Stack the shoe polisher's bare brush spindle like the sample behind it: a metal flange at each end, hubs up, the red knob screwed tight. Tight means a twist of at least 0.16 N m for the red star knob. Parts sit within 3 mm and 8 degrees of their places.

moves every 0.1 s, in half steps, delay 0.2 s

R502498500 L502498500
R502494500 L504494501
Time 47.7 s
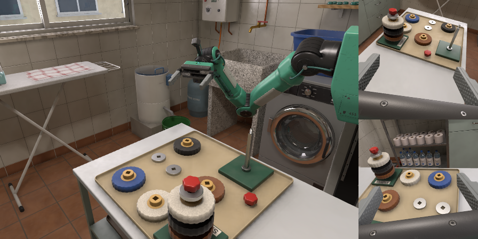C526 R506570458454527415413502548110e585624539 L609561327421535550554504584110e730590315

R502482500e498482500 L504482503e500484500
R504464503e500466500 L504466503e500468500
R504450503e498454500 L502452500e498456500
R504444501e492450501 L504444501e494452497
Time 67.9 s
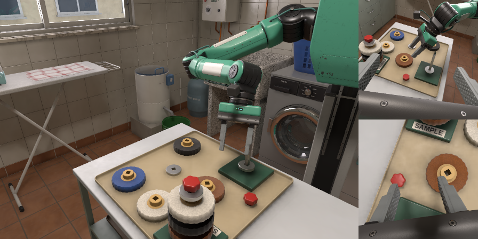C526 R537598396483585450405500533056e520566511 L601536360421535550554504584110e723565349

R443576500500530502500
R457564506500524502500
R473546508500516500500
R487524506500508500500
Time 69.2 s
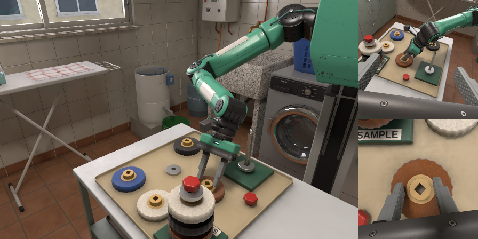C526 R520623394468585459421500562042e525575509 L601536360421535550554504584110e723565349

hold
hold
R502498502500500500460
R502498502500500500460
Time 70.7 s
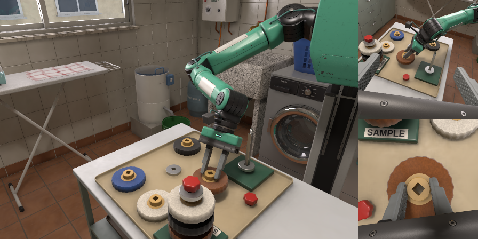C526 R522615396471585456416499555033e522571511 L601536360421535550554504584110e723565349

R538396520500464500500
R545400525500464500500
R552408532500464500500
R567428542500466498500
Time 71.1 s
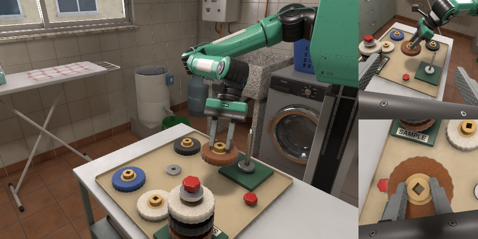C526 R529593399482585451406499533033e518561516 L601536360421535550554504584110e723565349

R580454550500466498500
R583488555500472500500e497482536
R577512552500476500500e501492535
R557520539500484498500
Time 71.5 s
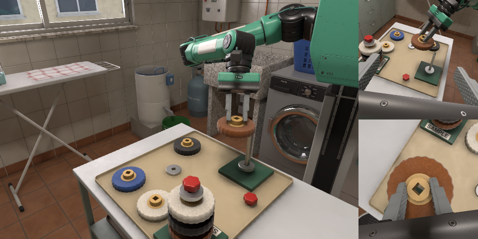C526 R542578407495585448400500509033e516555522 L601536360421535550554504584110e723565349

R535516525500490498500
R516508513
hold
hold
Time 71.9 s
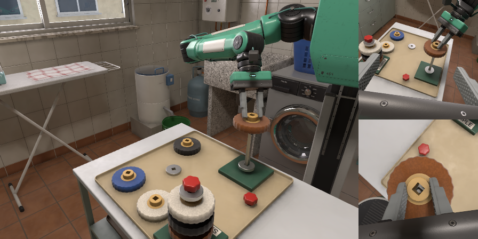C526 R553581415501585447400500497033e517554528 L601536360421535550554504584110e723565349

hold
R502508500
R502518500
R502526500
R502528502
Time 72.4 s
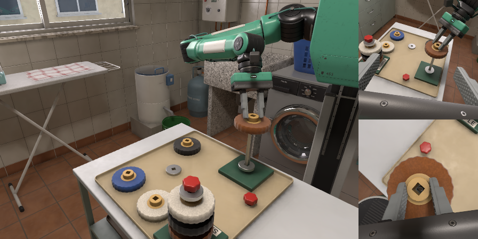C526 R555582416502585447400500496033e517554528 L601536360421535550554504584110e723565349

R502536502
R502542502
R502556502
R502566502
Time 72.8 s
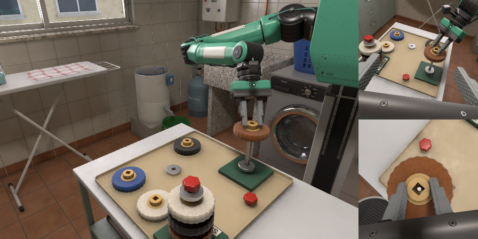C526 R554589416502585447400500496033e518556530 L601536360421535550554504584110e723565349

R504572501
R504574501
R502566502
R502556502
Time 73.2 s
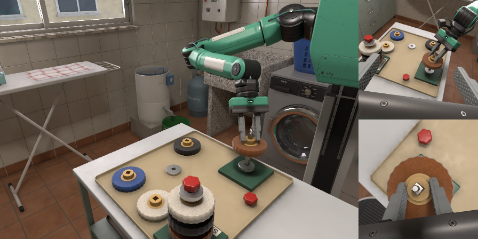C526 R554603416502585447400500496033e520561531 L601536360421535550554504584110e723565349

R502540502
R502524500
hold
R502500502
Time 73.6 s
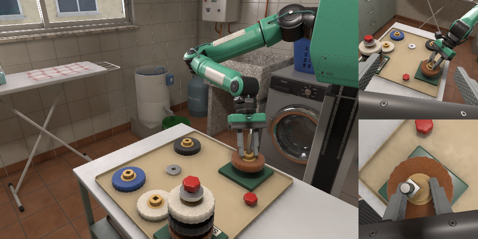C526 R555615416502585447400500496033e522566532 L601536360421535550554504584110e723565349

hold
hold
R502502502502500500514
Re497496493
hold
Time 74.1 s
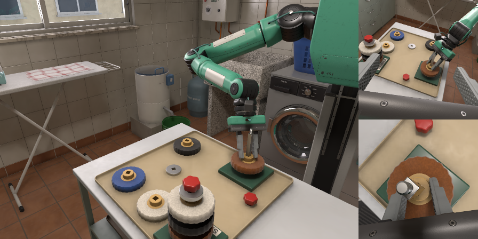C526 R555617416502585447400500496033e522566532 L601536360421535550554504584110e723565349

hold
R502490500500502500500
R504478501500506500500
R506456501500512500500
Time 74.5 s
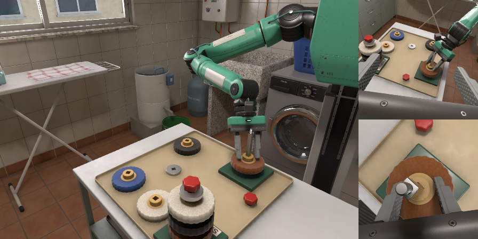C526 R555617416502585448400500496047e522566532 L601536360421535550554504584110e723565349

R506430503500520500500
R505412507500528500503
R502406512500534500500
R493408521500538500500
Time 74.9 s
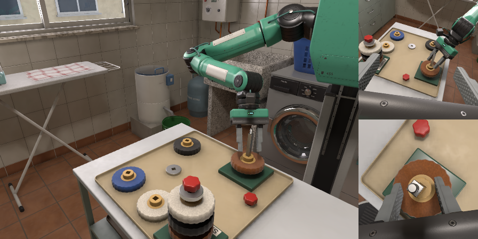C526 R555608416498585448400500504047e521564531 L601536360421535550554504584110e723565349

R481418532500538500500
R467440544500538500500
R456466554500538500500e494464538
R447492559502538500503
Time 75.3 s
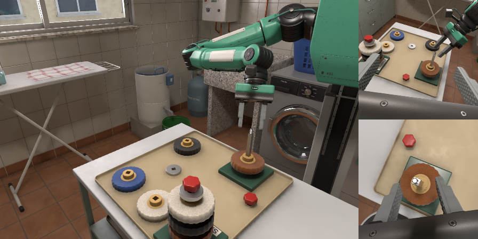C526 R553590420484585450405500530050e519561528 L601536360421535550554504584110e723565349

R442514554502536500500
R440530548500536500500
R441538544500538500500
R446542540500538500500
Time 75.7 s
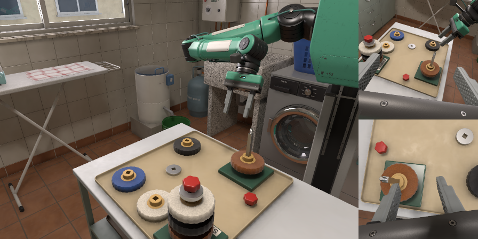C526 R544586430473585456415500552053e519554538 L601536360421535550554504584110e723565349

R448546539502538500500
R446550539502538500500
R444554538500538500500
R442558538500538500500
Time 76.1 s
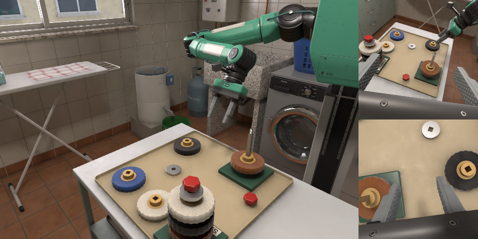C526 R530596440461586466435500576053e521552546 L601536360421535550554504584110e723565349

R442560540500538500500
R439560542502536500500
R441560542502532500500
R450550535500524502500
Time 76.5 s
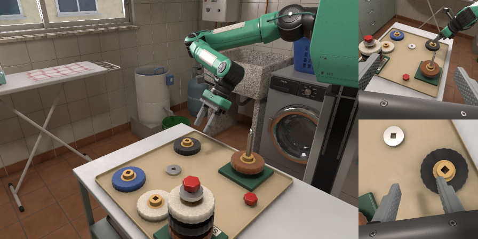C526 R517608448453586479459500591053e523552550 L601536360421535550554504584110e723565349

R466532525500516502500e501498506
R484516514500508500500e498496500
R495504505
hold
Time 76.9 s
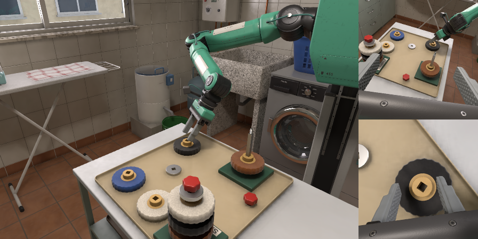C526 R507619455450586488476500597053e524552552 L601536360421535550554504584110e723565349

hold
hold
hold
R506506499500500502497
R508516499500500502490
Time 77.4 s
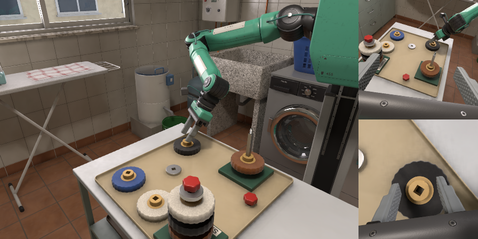C526 R506620456450586489477500597053e524552552 L601536360421535550554504584110e723565349

R506522499500500500500
R502520500
R502512500
hold
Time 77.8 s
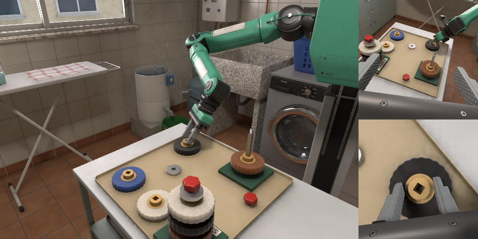C526 R507624456450586488477500597043e524554552 L601536360421535550554504584110e723565349

hold
R502498502500500500460
R502498502500500500460
R502498500500500500463
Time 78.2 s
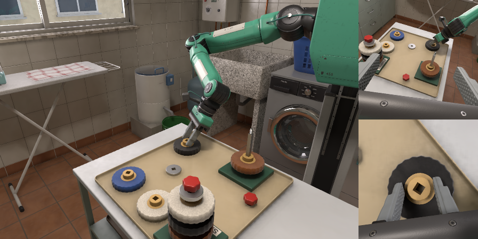C526 R507625456450586488477500597043e524555551 L601536360421535550554504584110e723565349

hold
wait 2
R509488495500496500500
R516476488500492500500
R525454479500484500500
